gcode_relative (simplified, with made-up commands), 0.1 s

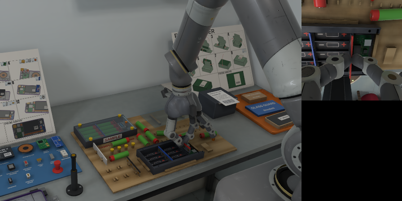R 512 -23 63, -6 -12 -99, 3 -99 12, 0, tips 0 -12 176, 30 109 170, 0 8 178, -30 101 174. Camera -261 594 720, 75 -47 -47, -49 -87 7

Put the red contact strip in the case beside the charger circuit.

G91 G1 X-0.5 Y0.2 Z-1.6 A-0.1 B-0.9 C0.0 S0.0
